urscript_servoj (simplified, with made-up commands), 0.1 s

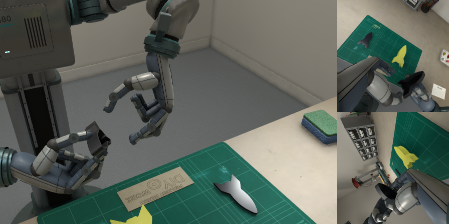R joints 68 35 111 77 140 41 -114, 657 41 1029, 1 86 51, 49 44 -76, 21, tips 16 27 122, 23 64 123, 6 63 123, -8 28 64, -17 31 56. L joints 118 45 71 82 -37 -77 123, 630 104 1041, 0 -87 -50, -49 -43 75, 54, tips 15 -13 122, 24 -82 123, 6 -82 123, -8 -31 77, -18 -32 68. Torso joints 722. Camera 1103 -47 1405, -73 37 -57, 44 90 1
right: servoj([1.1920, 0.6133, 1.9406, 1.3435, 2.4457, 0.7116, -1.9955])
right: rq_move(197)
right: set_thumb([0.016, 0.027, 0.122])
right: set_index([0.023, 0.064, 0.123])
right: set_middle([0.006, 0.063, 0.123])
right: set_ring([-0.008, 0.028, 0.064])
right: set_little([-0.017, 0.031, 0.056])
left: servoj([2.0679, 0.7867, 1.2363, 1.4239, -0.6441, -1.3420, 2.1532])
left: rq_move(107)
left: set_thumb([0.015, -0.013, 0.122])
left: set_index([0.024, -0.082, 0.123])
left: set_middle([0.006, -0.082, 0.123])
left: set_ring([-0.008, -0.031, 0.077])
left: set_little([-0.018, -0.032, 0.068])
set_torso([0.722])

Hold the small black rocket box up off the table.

right: rq_move(238)
right: set_thumb([0.019, 0.053, 0.112])
right: set_index([0.021, 0.048, 0.119])
right: set_middle([0.006, 0.053, 0.119])
right: set_ring([-0.008, 0.028, 0.063])
right: set_little([-0.016, 0.031, 0.057])
left: rq_move(106)
left: set_thumb([0.015, -0.012, 0.122])
left: set_index([0.024, -0.083, 0.122])
left: set_little([-0.018, -0.033, 0.070])
